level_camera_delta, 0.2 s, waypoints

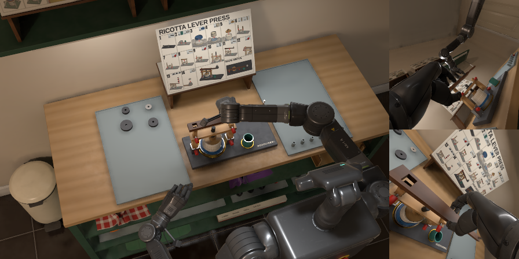R 143 1473 945, 25 97 6, -30 1 95, 27, tips 16 25 124, 25 67 125, 7 67 125, -10 43 56, -22 42 51. L -11 1542 660, 38 36 85, -47 87 -15, 16, tips 15 -25 124, 15 -69 126, 7 -44 74, -10 -40 66, -22 -39 59. Base. Camera 1708, 1 86 51, 100 -1 0

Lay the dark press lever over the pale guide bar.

R499501500500500500485t505540482i497479492m498480491r500500500l500500500 L500500500500500500499t500500500i499500500m500500500r500500500l500500500 B500500500
